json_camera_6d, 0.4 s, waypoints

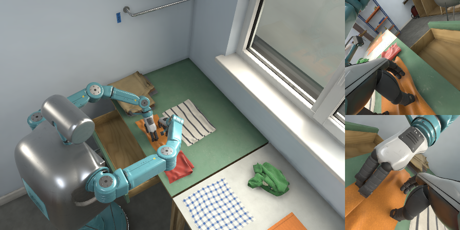R -54 94 1717, -4 63 78, -49 -69 53, 59, tips 15 10 124, 21 83 125, 4 84 125. L -132 123 1689, -3 63 78, -53 -67 52, 58, tips 15 -11 125, 22 -84 126, 4 -84 125. Base. Camera 2218, 3 -62 -78
{"right": {"position": [-0.054, 0.094, 1.717], "rotation": [-0.869, 0.365, -0.333, -0.493, -0.689, 0.532], "gripper": 0.059, "thumb": [0.015, 0.010, 0.124], "index": [0.021, 0.083, 0.125], "middle": [0.004, 0.084, 0.125]}, "left": {"position": [-0.132, 0.123, 1.689], "rotation": [-0.845, 0.398, -0.357, -0.533, -0.670, 0.516], "gripper": 0.058, "thumb": [0.015, -0.011, 0.125], "index": [0.022, -0.084, 0.126], "middle": [0.004, -0.084, 0.125]}, "base": [0.000, 0.000, 0.000]}

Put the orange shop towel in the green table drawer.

{"right": {"position": [-0.054, 0.095, 1.719], "rotation": [-0.869, 0.366, -0.332, -0.493, -0.689, 0.532], "gripper": 0.056, "thumb": [0.015, 0.013, 0.124], "index": [0.021, 0.080, 0.125], "middle": [0.004, 0.081, 0.125]}, "left": {"position": [-0.132, 0.125, 1.692], "rotation": [-0.845, 0.399, -0.356, -0.534, -0.670, 0.516], "gripper": 0.057, "thumb": [0.015, -0.013, 0.125], "index": [0.022, -0.081, 0.126], "middle": [0.004, -0.081, 0.125]}, "base": [0.000, 0.000, 0.000]}
